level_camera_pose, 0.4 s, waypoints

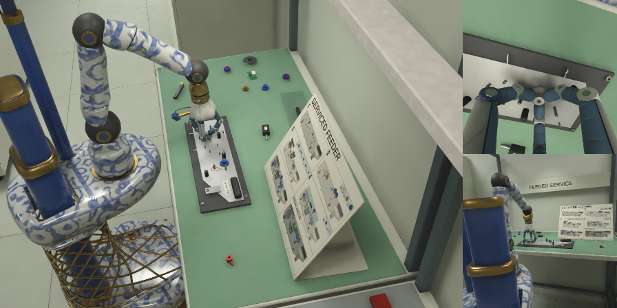R -155 1076 1288, 2 100 -1, 9 1 100, 14, tips 0 -16 131, 12 7 132, -14 7 132. Base. Camera 1093, -4 67 74, 100 7 0
R461769572502600499509501600014t500500500i500500500m500500500 B500500500

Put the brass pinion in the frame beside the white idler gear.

R461766572502600499509501600019t500497500i504502500m498502500
